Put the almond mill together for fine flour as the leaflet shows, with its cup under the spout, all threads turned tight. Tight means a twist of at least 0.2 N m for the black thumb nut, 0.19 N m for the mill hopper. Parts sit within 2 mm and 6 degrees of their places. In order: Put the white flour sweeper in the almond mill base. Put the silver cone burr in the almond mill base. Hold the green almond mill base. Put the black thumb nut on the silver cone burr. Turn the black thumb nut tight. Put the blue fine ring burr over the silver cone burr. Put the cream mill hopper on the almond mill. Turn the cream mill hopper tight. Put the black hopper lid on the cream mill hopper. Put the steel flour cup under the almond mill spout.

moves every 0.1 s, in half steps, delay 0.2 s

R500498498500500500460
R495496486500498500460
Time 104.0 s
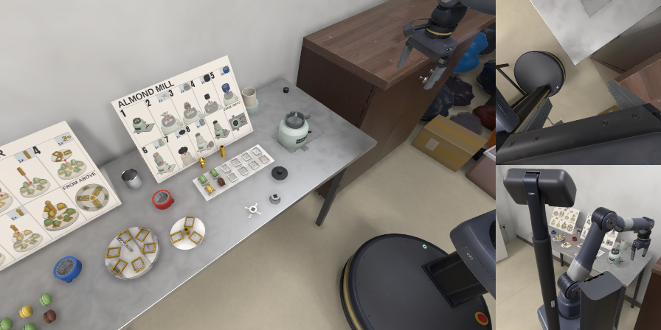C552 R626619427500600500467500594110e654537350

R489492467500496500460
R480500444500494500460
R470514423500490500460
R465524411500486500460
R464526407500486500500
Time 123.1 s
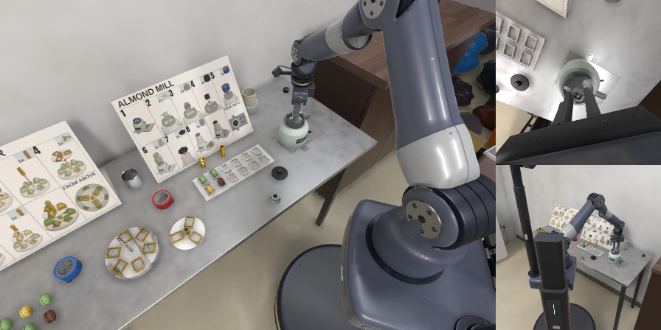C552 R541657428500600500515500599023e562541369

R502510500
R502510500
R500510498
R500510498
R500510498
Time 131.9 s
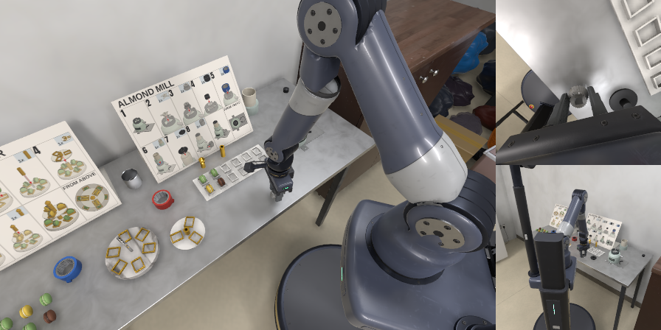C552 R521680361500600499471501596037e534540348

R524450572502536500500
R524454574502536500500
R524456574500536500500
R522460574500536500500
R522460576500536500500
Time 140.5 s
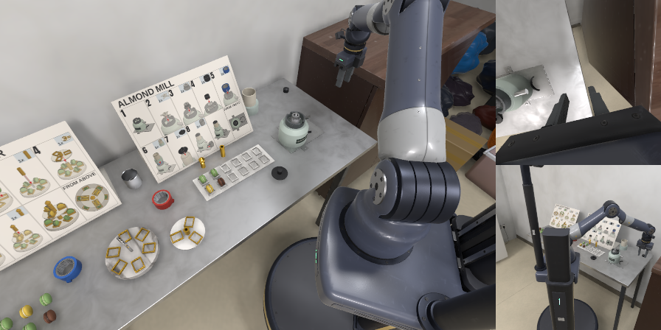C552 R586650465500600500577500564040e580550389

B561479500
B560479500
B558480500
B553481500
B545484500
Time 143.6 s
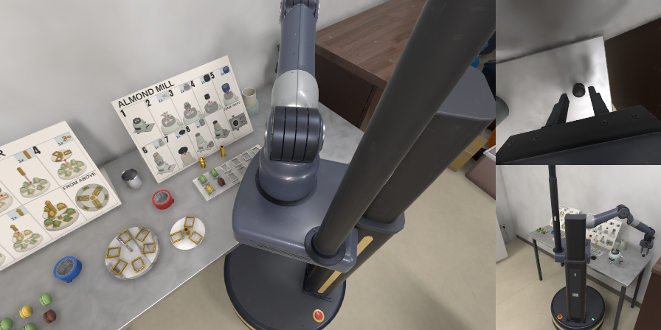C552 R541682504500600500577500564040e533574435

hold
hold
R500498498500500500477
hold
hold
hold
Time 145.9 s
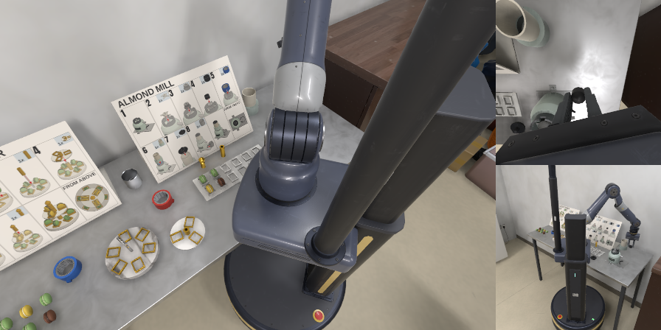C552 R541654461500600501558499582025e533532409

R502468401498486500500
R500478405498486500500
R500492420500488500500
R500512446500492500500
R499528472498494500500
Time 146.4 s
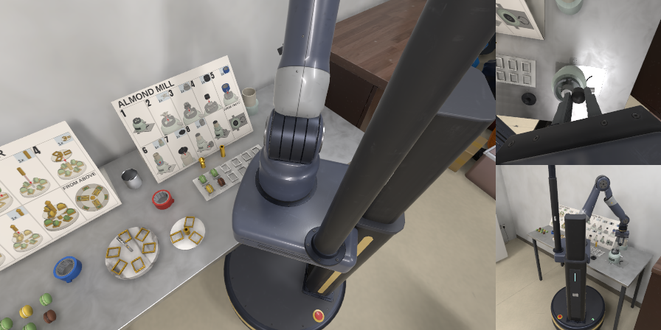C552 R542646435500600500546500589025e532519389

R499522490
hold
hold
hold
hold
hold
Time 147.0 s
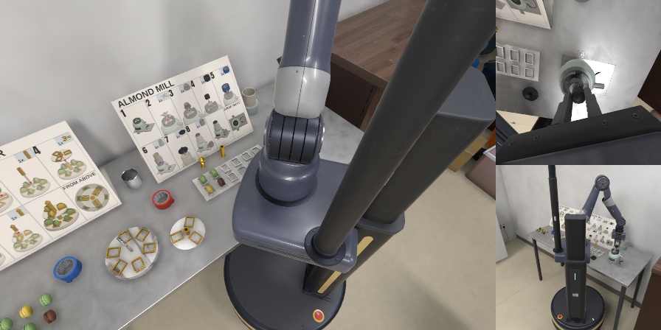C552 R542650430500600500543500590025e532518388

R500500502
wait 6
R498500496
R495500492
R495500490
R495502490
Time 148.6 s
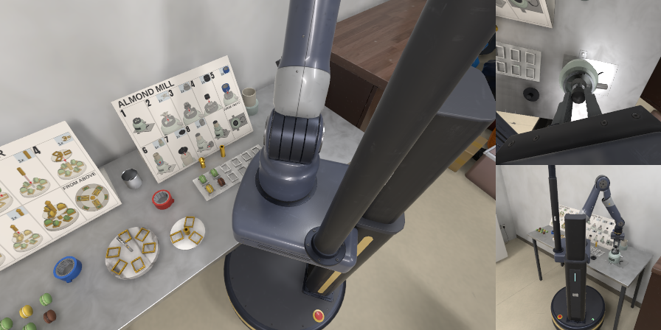C552 R541652428500600500543500590025e532518389

R500512500
R500512500
R498510500502498500500
R498510500
R500500500500500500500
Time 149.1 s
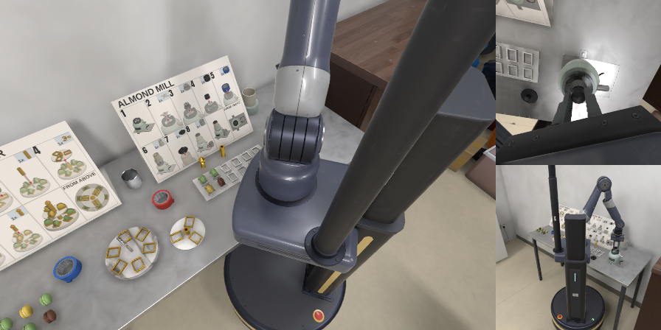C552 R541655428500600500543500590025e533520392

hold
R500498500500500500490
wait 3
R500500500500542500500
R500500500500584500500
R500500500500600500500
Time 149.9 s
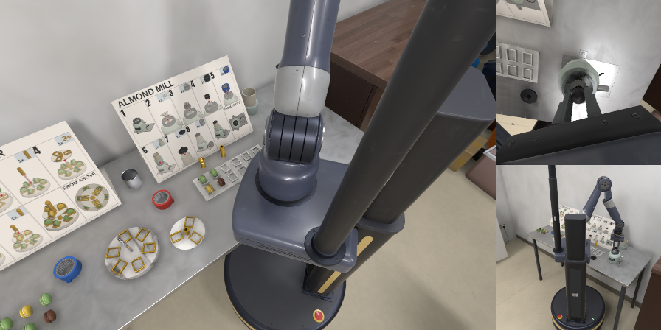C552 R541655428500600500542500591025e533520392

R500500500500600500500
R500500500500600500500
R500500500500600500500
R500500500500602500500
R500500500500600500500
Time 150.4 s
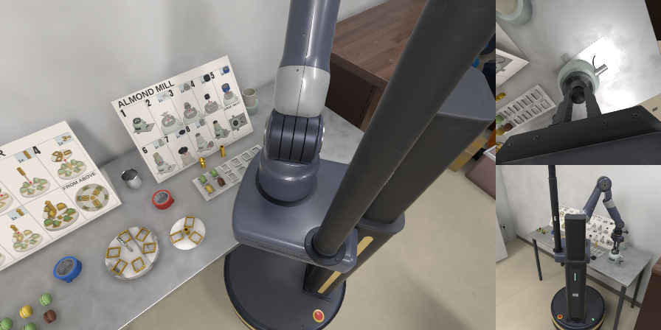C552 R541655428500600500597500526024e533520392

R500500500500600500500
R500500498500602500500
R500500498500602500500
R498500498500600500500
R498500498500600500500
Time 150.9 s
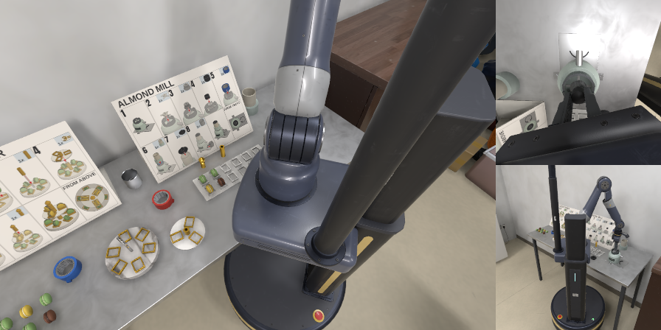C552 R541655428500600500577500436024e533520392

R498500498500600500500
R498500498500600500500
R498500498500600500500
R498500498500602500500
R498500498500602500500
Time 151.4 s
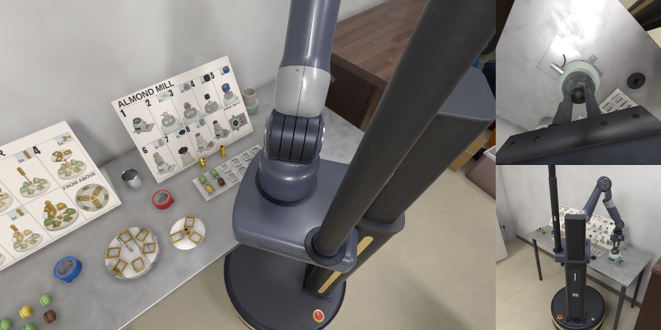C552 R541655428500600500493500400024e533520392

R498500500500600500500
R496500500500602500500
R496500500500602500500
R496500500500594500500
R496500500500560500500
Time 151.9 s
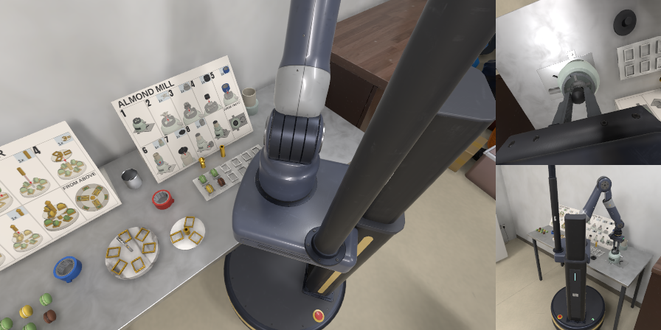C552 R541655428500600500414500448024e533520392

hold
R498500500
hold
R498500500500500500510
hold
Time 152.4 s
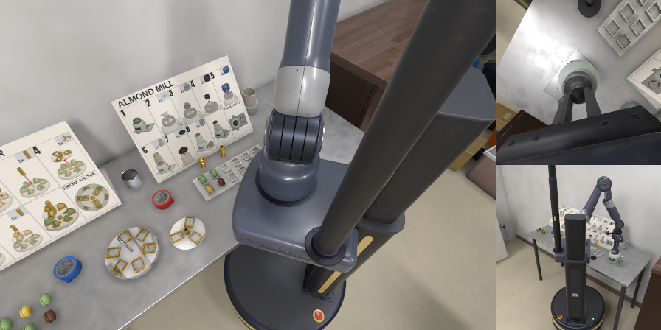C552 R541655428500600500400500491024e533520392

R498500502
hold
R500500500500492502500
R500500500500456500500
R500500500500418500500
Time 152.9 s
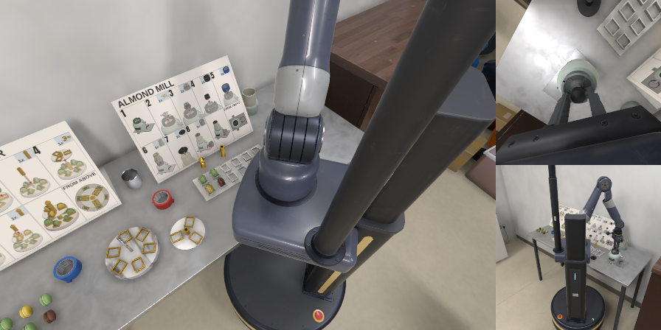C552 R541655428500600500400500490034e533520392

R498500498500400500500
R498500498500396500500
R500498500500396500500
R500498500500396500500
R500500500500396500500
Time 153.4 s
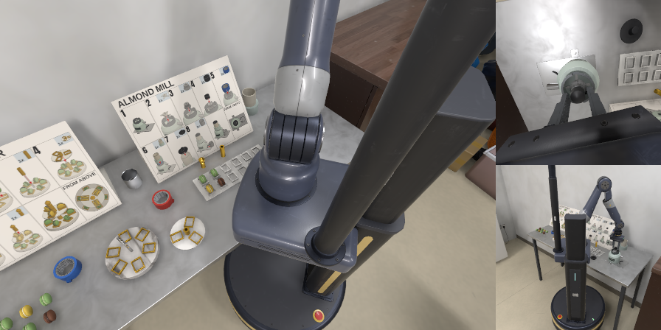C552 R541655428500600500438500422034e533520392

R500500498500396500500
R500500498500398500500
R498500500500398500500
R498500500500394500500
R500498500500396500500
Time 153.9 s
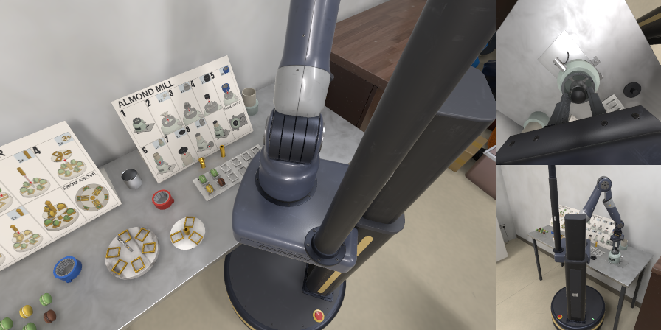C552 R541655428500600500530500405034e533520392

R500498498500396500500
R500500500500396500500
R500500500500396500500
R500500500500394500500
R500500498500396500500
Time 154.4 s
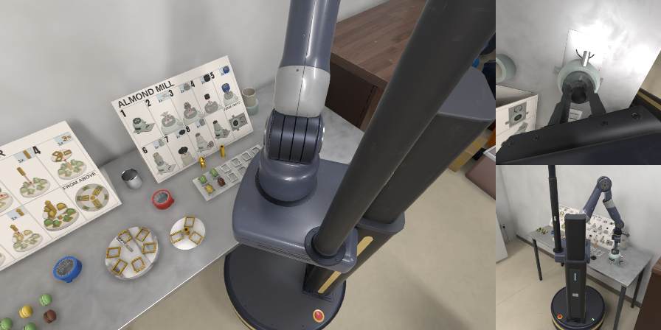C552 R541655428500600501596500473034e533520392

R500500498500398500500
R500498500500398500500
R498498500500398498500
R498500500500396498500
R500500498500396500500
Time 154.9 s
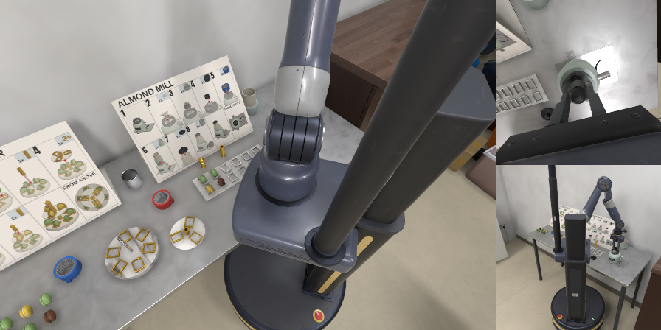C552 R541655428499600500576500565034e533520392

R500500500500396500500
R500500500500396500500
R500500500500398500500
R500498498500398500500
R498498498500394500500
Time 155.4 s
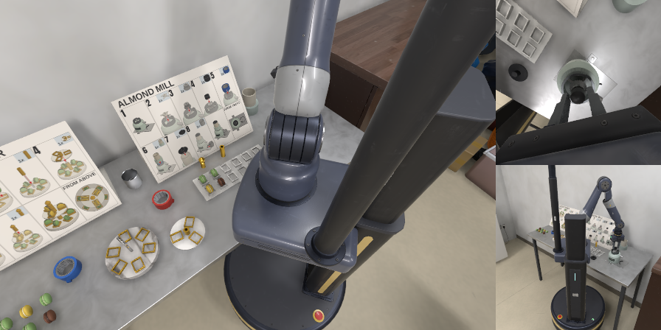C552 R541655428500600500489500599034e533520392

R498500498500402500500
R500500500500438500500
hold
hold
hold
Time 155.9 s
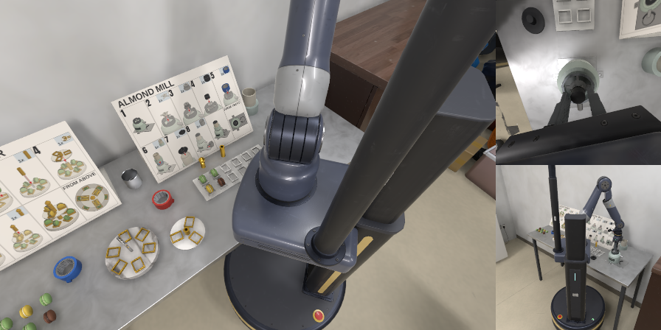C552 R541655428500600500423500564034e533520392

R500500498500500500483
hold
hold
R498500500
hold
hold
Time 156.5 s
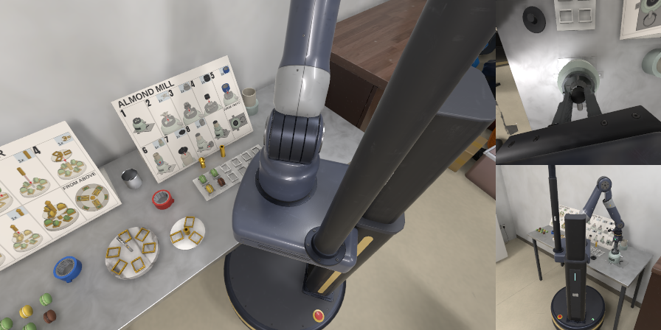C552 R541655428500600500423500564025e533520392

R498500500500524500490
R498500500500566500500
R498500500500594500500
R498500500500604500500
R498500500500604500500
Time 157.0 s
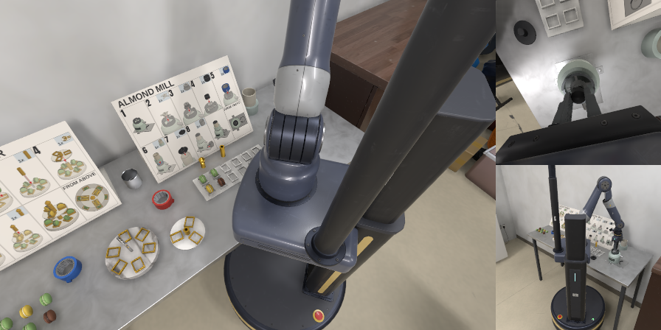C552 R541655428500600500447500585024e533520392

R498500500500606500500
R498500500500606500500
R498500500500606500500
R498500500500606500500
R498500500500606500500
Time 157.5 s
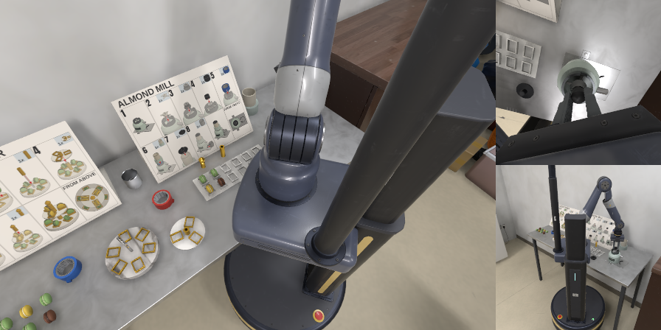C552 R541655428500600500540500592024e533520392

R498500500500606500500
R498500500500604500500
R498500500500606500500
R498500500500606500500
R498500500500604500500
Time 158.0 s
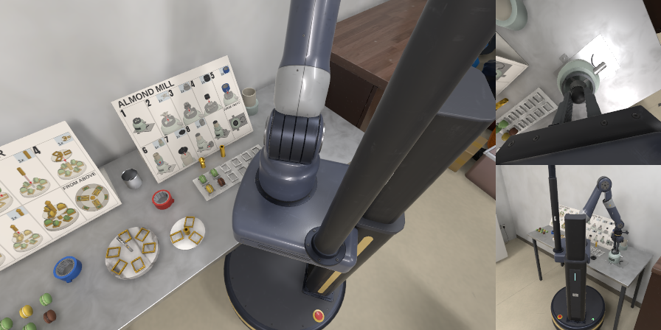C552 R541655428500600500599500517024e533520392

R498500500500606500500
R498500500500606500500
R498500500500606500500
R498500500500604500500
R498500500500606500500
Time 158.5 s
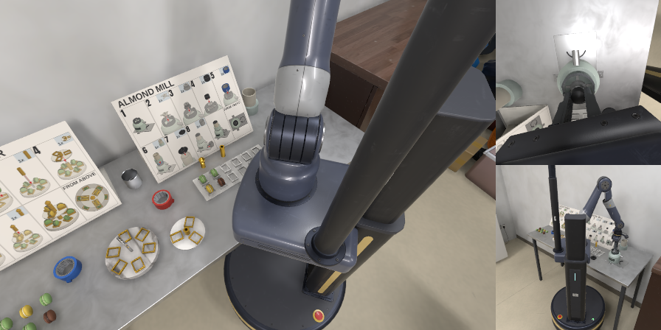C552 R541655428500600500569500428024e533520392

R498500500500604500500
R498500500500606500500
R498500500500606500500
R498500500500606500500
R498500500500606500500
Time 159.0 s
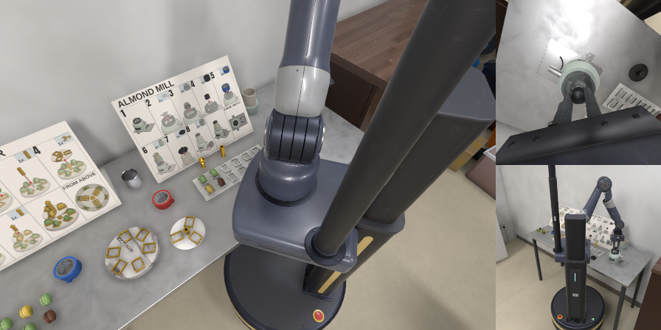C552 R541655428500600500478500402024e533520392

R498500500500606500500
R498500500500606500500
R498500500500606500500
R498500500500582500500
R498500500500542500500
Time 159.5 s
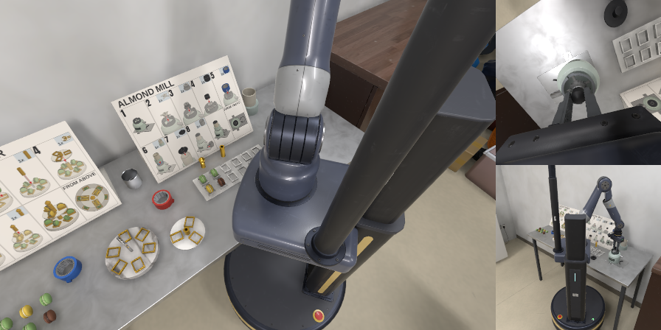C552 R541655428500600500407500464024e533520392

hold
hold
R498500500500500500510
hold
hold
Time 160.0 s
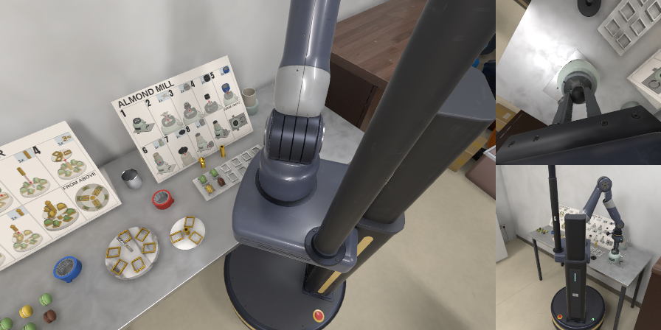C552 R541655428500600500400500491025e533520392

hold
R500498500500492500500
R500498500500456500500
R500500500500418500500
R500500498500400500500
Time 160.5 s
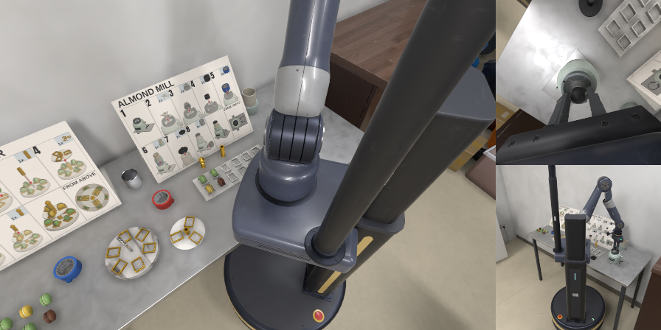C552 R541655428500600500401500484034e533520392

R498500498500396500500
R498500498500394500500
R500500500500394500500
R500498500500396500500
R500498500500396500500
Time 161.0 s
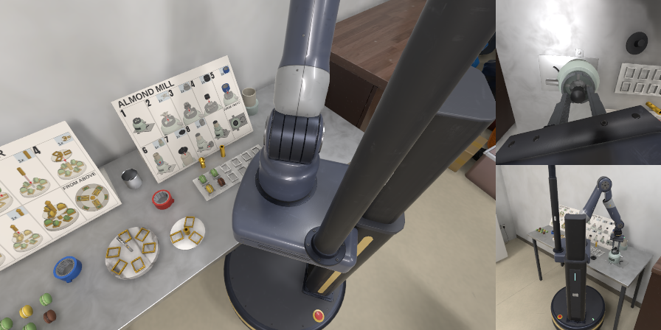C552 R541655428500600500455500411034e533520392

R500500498500396500500
R500500500500396500500
R500500500500396500500
R498500500500396500500
R498500498498398500500
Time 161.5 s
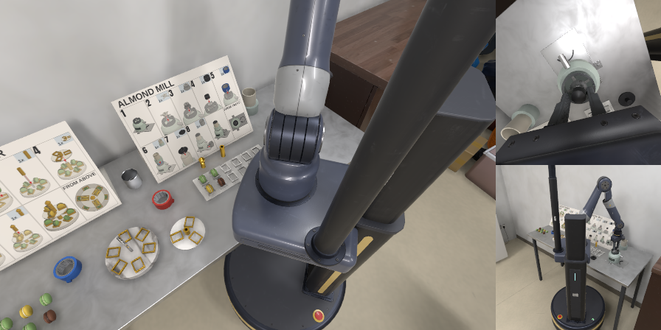C552 R541655428500600501549500413034e533520392

R500498498498394500500
R500498500500394500500
R500500500500396500500
R500500500500398500500
R500500500500394500500
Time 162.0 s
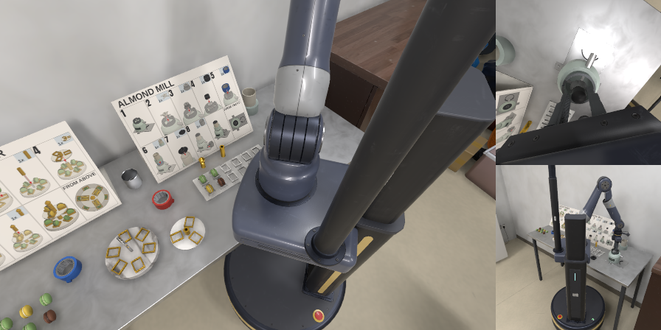C552 R541655428500600500600500491034e533520392

R500500498500394500500
R498500498500394500500
R498498500500396500500
R500498500500398500500
R500500500500396500500
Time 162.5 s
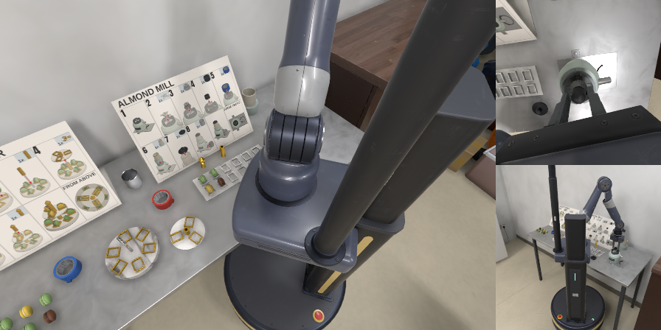C552 R541655428500600500562500579034e533520392

R500500498500394500500
R500500498500396500500
R500500500500396500500
R500500500500398500500
R498498500500404500500
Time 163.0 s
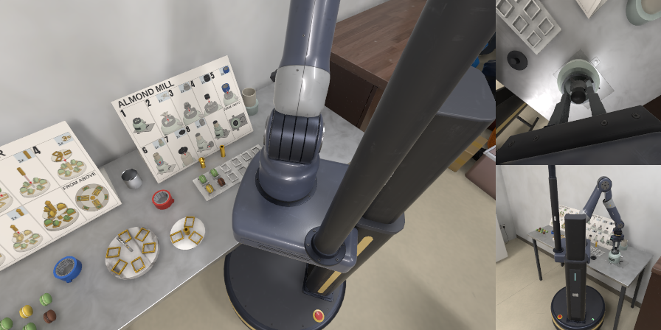C552 R541655428500600500469500595034e533520392

R498498498500438500500
hold
R500500500
R500500500500500500500
hold
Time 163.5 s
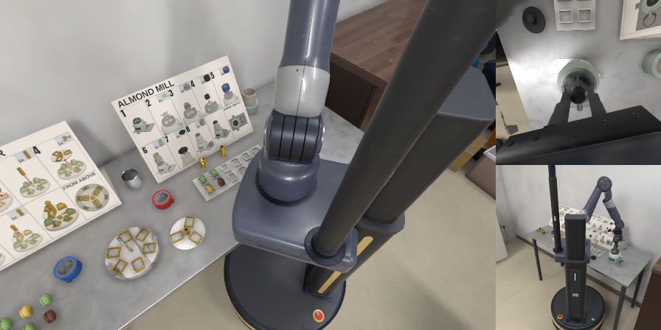C552 R541655428500600500423500564034e533520392

hold
R500500500500500500483
hold
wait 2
R498500500502508500500
R498500500502544500500
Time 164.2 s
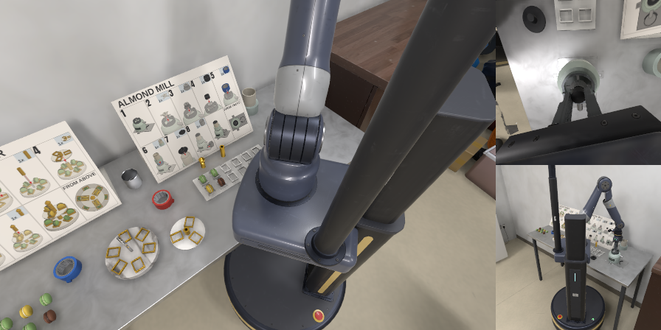C552 R541655428500600500423500564025e533520393

R498500500500582500490
R498500500500600500500
R498500500500604500500
R498500500500606500500
R498500500500604500500
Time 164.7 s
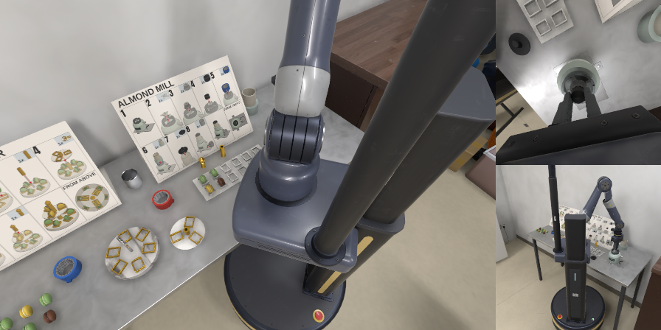C552 R541655428500600500464500593024e533520392

R498500500500604500500
R498500500500606500500
R498500500500606500500
R498500500500606500500
R498500500500606500500
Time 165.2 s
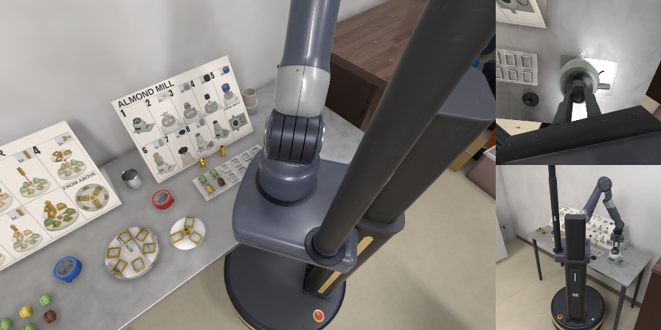C552 R541655428500600500558500582024e533520392

R498500500500604500500
R498500500500604500500
R498500500500604500500
R498500500500604500500
R498500500500604500500
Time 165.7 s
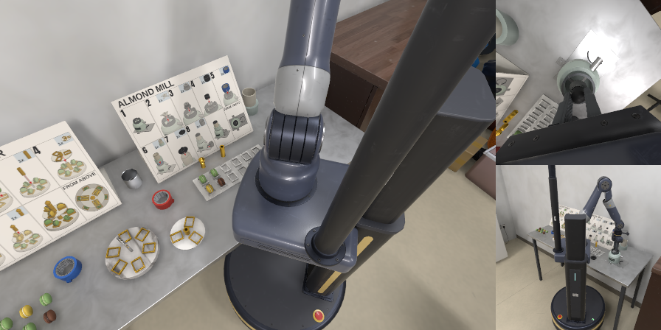C552 R541656428500600500600500497024e533520393

R498500500500604500500
R498500500500604500500
R498500500500606500500
R498500500500606500500
R498500500500606500500
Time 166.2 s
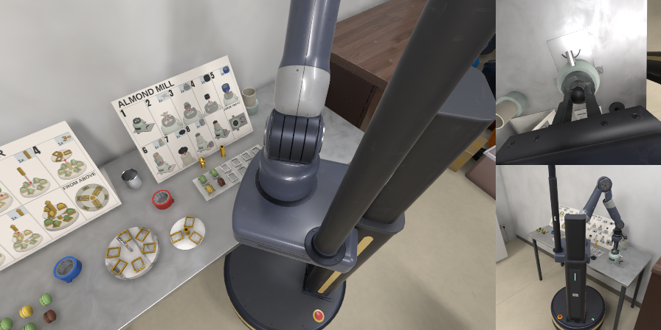C552 R541656428500600500554500416024e533521393

R498500500500604500500
R498500500500604500500
R498500500500604500500
R498500500500604500500
R498500500500602500500
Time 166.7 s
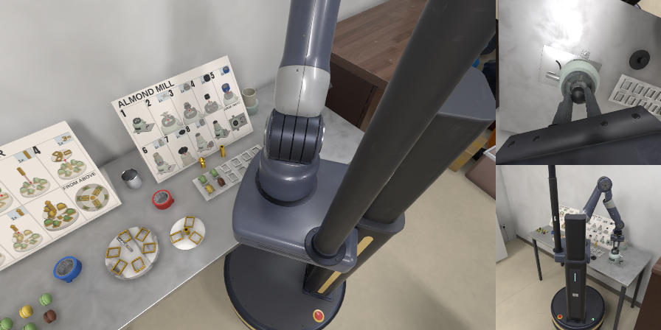C552 R541656428500600500459500409024e533521393

R498500500500604500500
R498500500500598500500
R498500500500560500500
R498500500500522500500
hold
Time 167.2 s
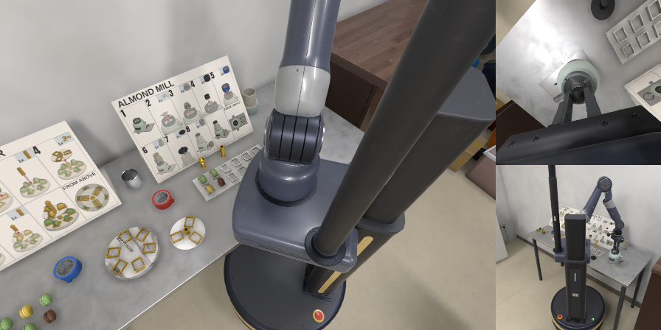C552 R541656428500600500402500481024e533521393

hold
R498500500500498500510
hold
hold
hold
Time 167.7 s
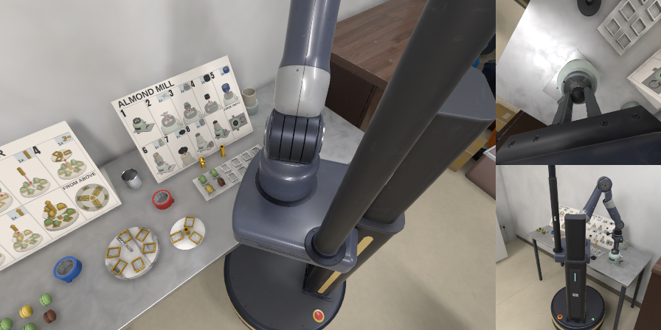C552 R541656428500600500400500491027e533521393

R500498498500492500500
R500498498500456500500
R500500498500418500500
R500500500500400500500
R500500500500398500500
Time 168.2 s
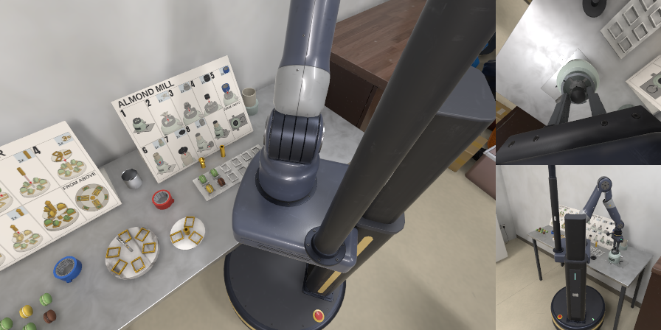C552 R541656428500600500403500477034e533520393

R500500500500396500500
R498500498500398500500
R498498498500396500500
R500498500500394500500
R500500500500396500500
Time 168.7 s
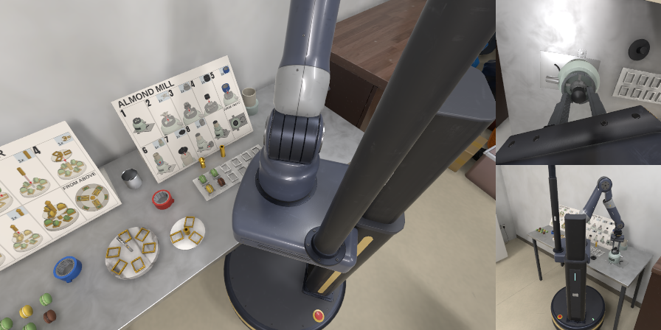C552 R541656428500600500463500407034e533521393

R500500500500396500500
R500500498500396500500
R500500500500398500500
R500500500500396500500
R498498500500394500500
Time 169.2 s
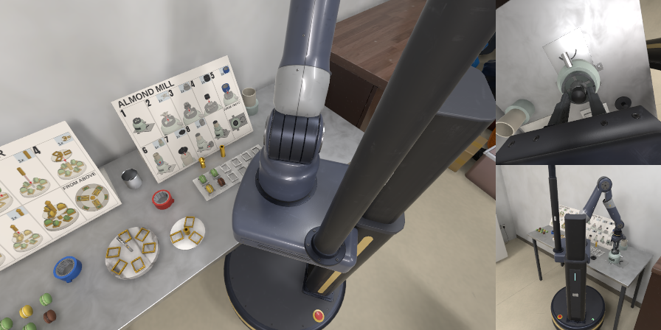C552 R541656428500600500557500418034e533521393

R498498498500398500500
R500500498500396500500
R500500500500396500500
R500500500500396500500
R500500500500396500500
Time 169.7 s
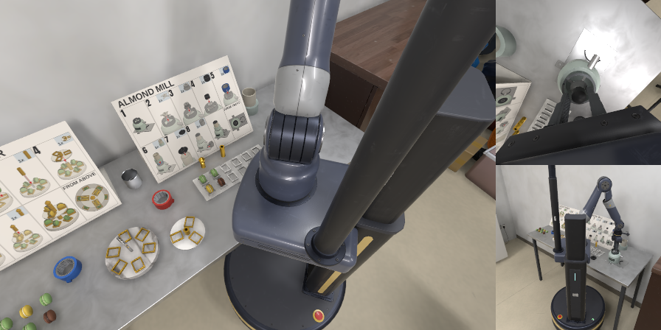C552 R541656428500600500600500502034e533520393

R500500498500396500500
R500498498500396500500
R500498500500396500500
R500500500500398500500
R498500500500396500500
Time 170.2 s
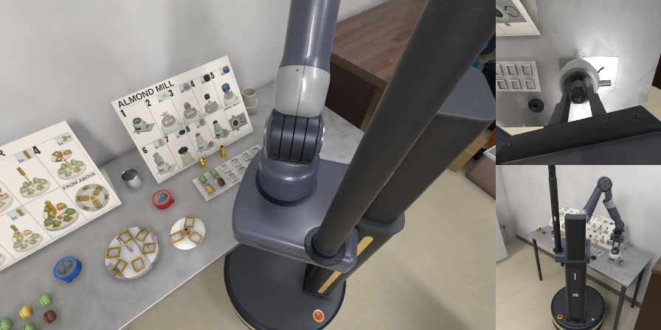C552 R541656428499600500553500585034e533521393

R498500498502396500500
R500500498502396500500
R500500500500396500500
R500498500500402500500
R500498500500440500500
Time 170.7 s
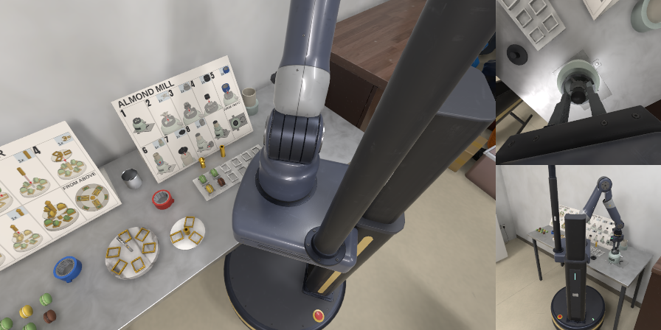C552 R541656428500600500460500592034e533521393

hold
hold
hold
R498500498500500500483
hold
hold
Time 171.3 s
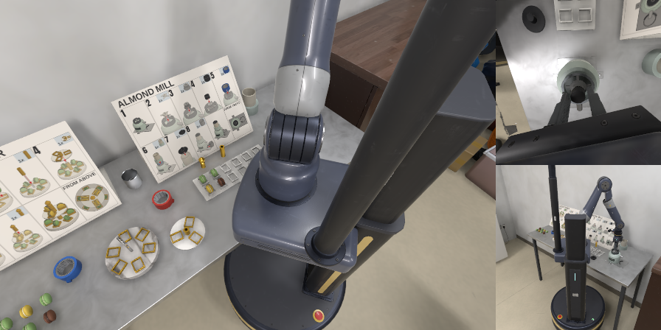C552 R541656428500600500423500564034e533521393

hold
hold
hold
R498500500500524500500
R498500500500566500490
R498500500500594500500
